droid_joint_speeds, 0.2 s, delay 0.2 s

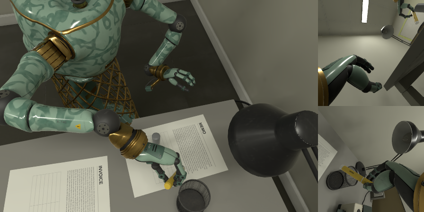R joints 132 57 52 94 -104 -38 17, 534 -278 933, 39 -23 -89, 87 41 28, 10, tips 13 29 105, 17 51 105, 3 52 105. L joints 58 28 44 103 -64 116 -54, 397 109 759, 96 -8 -26, -26 2 -97, 40, tips 13 -13 104, 18 -65 105, 4 -66 105. Torso joints 552. Camera 602 -443 1505, -29 47 -84, 85 53 0

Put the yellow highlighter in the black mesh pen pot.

[-0.17, -0.30, 0.05, -0.53, 0.49, 0.36, -1.41, 1.00, 0.000, 0.000, 0.000, 0.000, 0.000, 0.000, 0.000, 0.000, 0.000, 0.00, 0.00, 0.00, 0.00, 0.00, 0.00, 0.00, 0.51, 0.000, 0.000, 0.000, 0.000, 0.000, 0.000, 0.000, 0.000, 0.000, 0.000]
